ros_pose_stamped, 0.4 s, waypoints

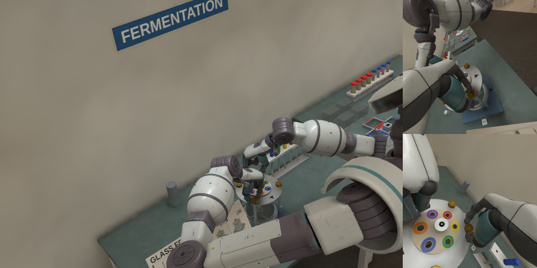R 674 -17 210, 2 -1 -100, 87 48 1, 8, tips 16 37 152, 36 77 155, 8 55 82. L 560 103 216, -1 0 -100, -13 99 0, 11, tips 19 -36 153, 24 -82 155, 9 -54 80. Base. Camera -386 929 1378, 70 -46 -55, -61 -78 -12
right_pose: {position: {x: 0.6743, y: -0.0173, z: 0.2105}, orientation: {x: 0.508, y: 0.861, z: -0.001, w: 0.010}}
right_gripper: {position: 0.0084}
right_thumb: {thumb_x: 0.0164, thumb_y: 0.0369, thumb_z: 0.1519}
right_index: {index_x: 0.0363, index_y: 0.0766, index_z: 0.1545}
right_middle: {middle_x: 0.0083, middle_y: 0.0548, middle_z: 0.0824}
left_pose: {position: {x: 0.5599, y: 0.1026, z: 0.2158}, orientation: {x: 0.065, y: -0.998, z: 0.001, w: 0.003}}
left_gripper: {position: 0.0113}
left_thumb: {thumb_x: 0.0190, thumb_y: -0.0362, thumb_z: 0.1529}
left_index: {index_x: 0.0240, index_y: -0.0817, index_z: 0.1551}
left_middle: {middle_x: 0.0088, middle_y: -0.0540, middle_z: 0.0800}
base: {forward: 0.0000, left: 0.0000, turn_left: 0.000}

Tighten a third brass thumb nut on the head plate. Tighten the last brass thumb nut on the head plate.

right_pose: {position: {x: 0.6773, y: -0.0178, z: 0.2104}, orientation: {x: 0.212, y: 0.977, z: 0.008, w: 0.001}}
right_gripper: {position: 0.0151}
right_thumb: {thumb_x: 0.0189, thumb_y: 0.0327, thumb_z: 0.1524}
right_index: {index_x: 0.0292, index_y: 0.0831, index_z: 0.1556}
right_middle: {middle_x: 0.0083, middle_y: 0.0542, middle_z: 0.0896}
left_pose: {position: {x: 0.5606, y: 0.1037, z: 0.2152}, orientation: {x: 0.377, y: -0.926, z: 0.004, w: -0.004}}
left_gripper: {position: 0.0139}
left_thumb: {thumb_x: 0.0191, thumb_y: -0.0347, thumb_z: 0.1524}
left_index: {index_x: 0.0231, index_y: -0.0834, index_z: 0.1540}
left_middle: {middle_x: 0.0088, middle_y: -0.0541, middle_z: 0.0802}
base: {forward: 0.0000, left: -0.0003, turn_left: 0.000}
